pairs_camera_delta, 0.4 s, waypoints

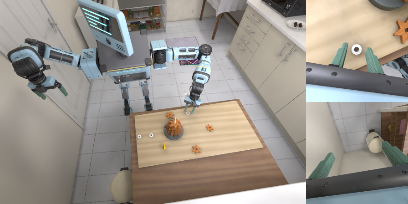R -551 -37 812, 5 57 82, 99 -15 5, 110. L 274 69 1104, -14 80 58, -88 -36 29, 42. Base. Camera 1769, -5 -57 -82

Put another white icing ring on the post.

L: position x=-1 y=+15 z=+24 rotation rx=-0.1 ry=+0.0 rz=-0.5 | base forward=+0 left=+0 turn_left=+0.0
